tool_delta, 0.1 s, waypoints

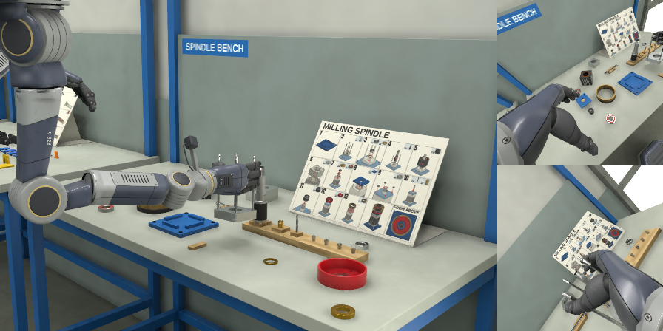R -29 332 1460, 8 1 100, 100 0 -8, 82, tips 14 -1 125, 20 104 124, 3 90 125, -13 95 121, -28 103 103. L -525 228 1766, 18 94 -29, -86 0 -51, 96, tips 15 12 123, 21 -106 124, 4 -106 125, -13 -107 122, -28 -104 102. Base. Camera 1382, 0 22 98, 100 -1 0

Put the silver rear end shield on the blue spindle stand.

R500502500500500500486t500537499i500480504m501484499r501490501l500500500 L503499501 B500518500
